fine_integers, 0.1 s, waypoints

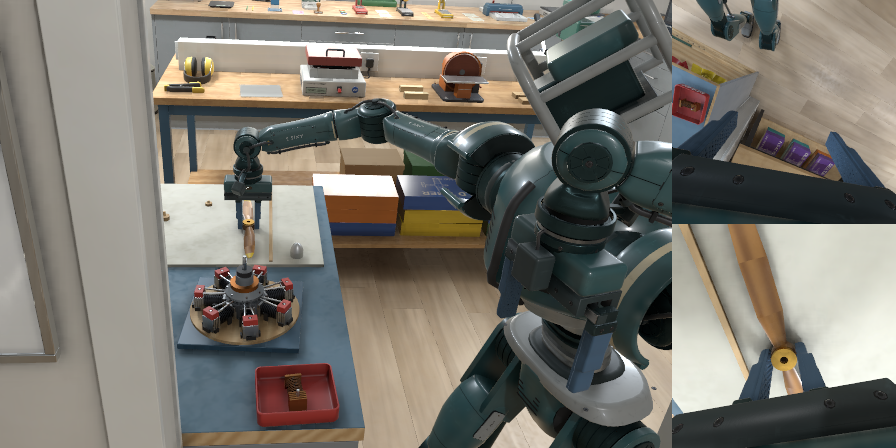R 407 -632 21, 0 0 -100, 97 -25 0, 29. L 307 281 351, 0 0 -100, 0 100 0, 110. Base. Camera 698 673 743, -33 -82 -47, -94 34 6
40740,-63207,2133,24838,19232,1,2866,30669,28128,35142,-10,-31410,9,11000,0,0,0

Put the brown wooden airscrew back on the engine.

40779,-63187,2195,24860,19255,-113,9,30672,28124,35098,-9,-31411,9,11000,-13,-36,4
